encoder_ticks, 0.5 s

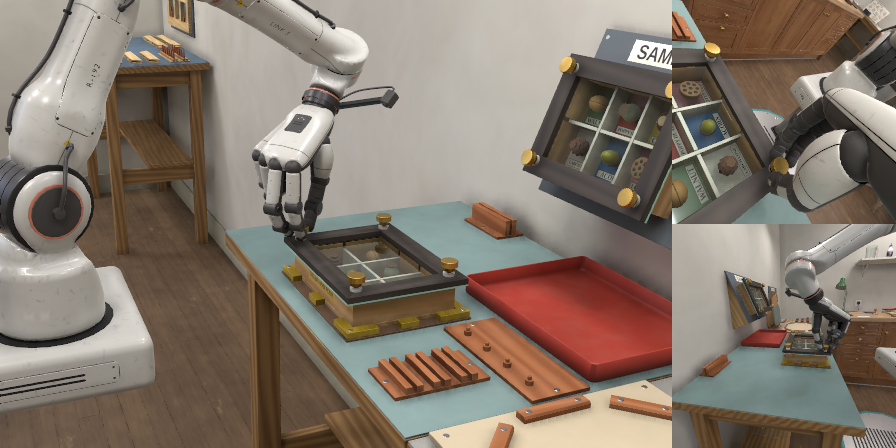R joints -18 21 99 -48 119 128, 472 82 93, 0 0 -100, -85 -53 0, 15, tips 21 49 175, 34 86 178, 8 86 177, -14 58 81, -31 59 73. Torso joints 469. Base. Camera 14 -1145 555, 37 87 -33, 92 -39 1
1838,2290,3169,1497,3399,3504,15,21,49,175,34,86,178,8,86,177,-14,58,81,-31,59,73,469,0,0,2048

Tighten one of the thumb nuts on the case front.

1985,2300,3155,1780,3370,3899,1,24,67,170,32,75,175,8,77,174,-15,60,79,-30,59,73,468,0,0,2048
